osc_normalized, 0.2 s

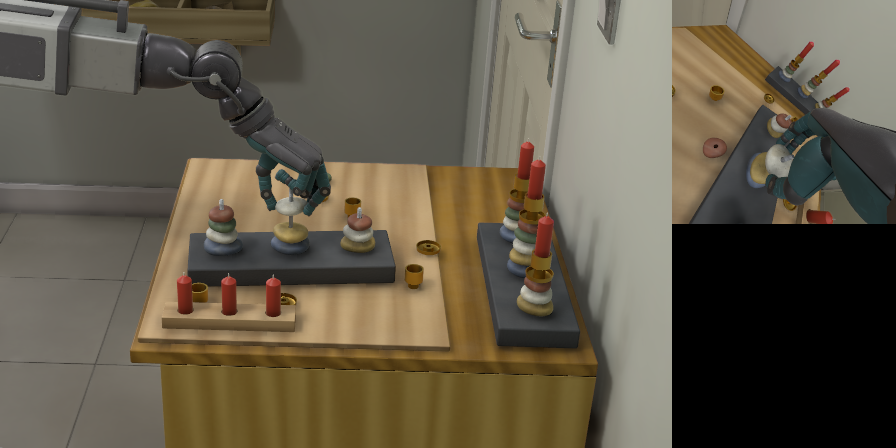R 699 -51 917, -3 -1 -100, 99 -17 -3, 38, tips 15 17 122, 24 71 123, 6 69 123, -8 29 64, -17 31 56. Base. Camera 572 -1483 1667, 12 87 -48, 99 -12 3

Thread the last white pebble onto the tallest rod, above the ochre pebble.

[-0.002, 0.001, -0.097, 0.000, 0.000, 0.000, 0.49, 0.000, 0.000, 0.000, 0.000, 0.000, 0.000, 0.000, 0.000, 0.000, 0.000, 0.000, 0.000, 0.000, 0.000, 0.000, 0.000, 0.000, 0.000]
